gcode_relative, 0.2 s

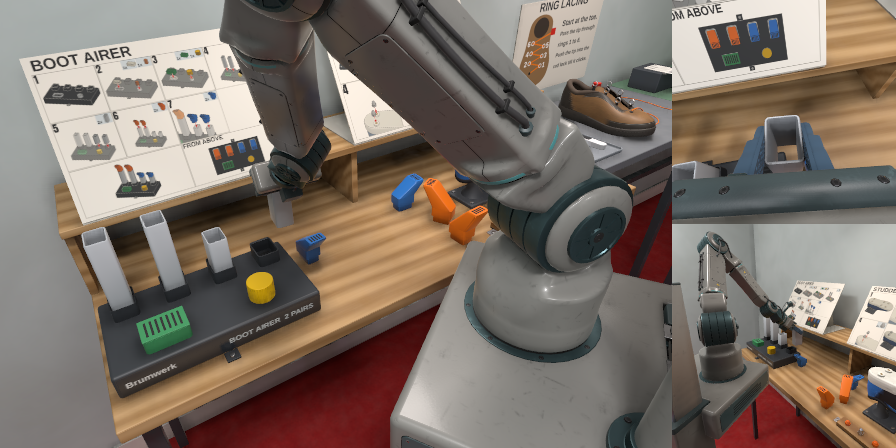R 546 -106 191, 61 -48 -63, -62 -78 0, 35. Base. Camera 80 495 603, 41 -72 -56, -88 -46 -5

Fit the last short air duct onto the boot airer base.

G91 G1 X12.5 Y28.8 Z-12.8 A0.1 B0.1 C3.8 S22.2
